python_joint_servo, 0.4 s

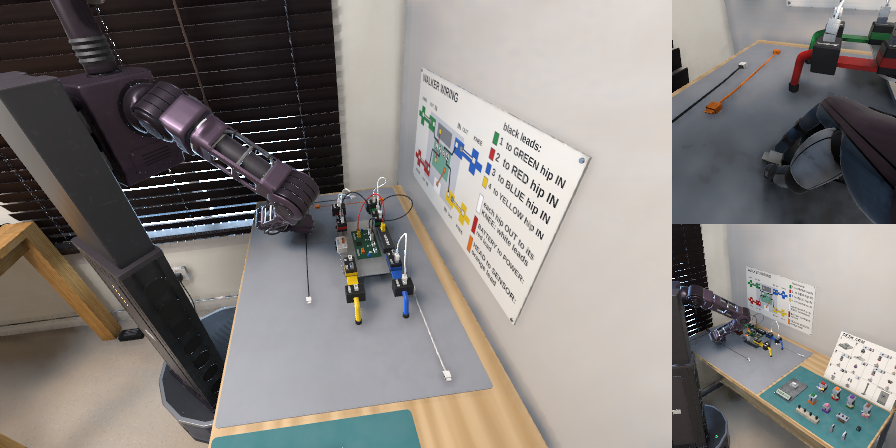R joints 24 59 -94 112 148 67 -10, 359 -216 12, 49 41 -77, 64 -77 0, 6, tips 13 26 104, 13 52 106, 5 36 63, -8 33 55, -18 32 50. Torso joints 712. Base. Camera -259 -829 646, 64 49 -60, 56 -82 -8
arm.servo_j([0.425, 1.022, -1.633, 1.951, 2.576, 1.166, -0.166])
arm.gripper.move(0.006)
arm.move_thumb(0.013, 0.026, 0.104)
arm.move_index(0.013, 0.052, 0.106)
arm.move_middle(0.005, 0.036, 0.063)
arm.move_ring(-0.008, 0.033, 0.055)
arm.move_little(-0.018, 0.032, 0.050)
torso.move(0.712)
base.move(0.000, 0.000, 0.000)

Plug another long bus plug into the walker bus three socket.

arm.servo_j([0.425, 1.019, -1.633, 1.947, 2.578, 1.163, -0.165])
arm.gripper.move(0.000)
arm.move_thumb(0.013, 0.028, 0.105)
arm.move_index(0.014, 0.045, 0.105)
arm.move_middle(0.005, 0.036, 0.062)
